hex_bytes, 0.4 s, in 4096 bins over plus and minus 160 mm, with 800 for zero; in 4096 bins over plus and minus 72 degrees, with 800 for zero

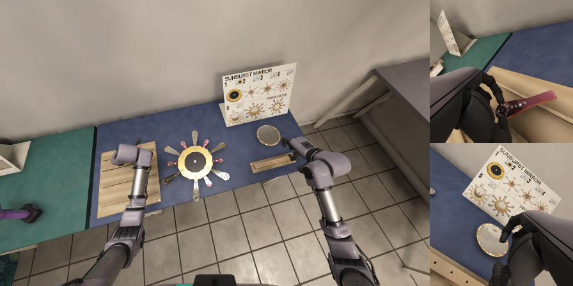R 351 652 251, -4 99 13, -25 -13 96, 20, tips 16 22 108, 23 71 109, 5 43 74, -11 40 66, -27 38 60. L -459 747 237, 0 100 0, 97 0 -23, 12, tips 15 -27 109, 22 -63 110, 5 -45 62, -12 -42 56, -28 -40 51. Base. Head 0 66. Camera 786, 0 91 41, 100 0 0

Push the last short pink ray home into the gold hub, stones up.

800800800800800800CA1800800800800800800800800800800800800800800800800800800800800800FFF80080080080080080080080080080080080080080080077F746800800800
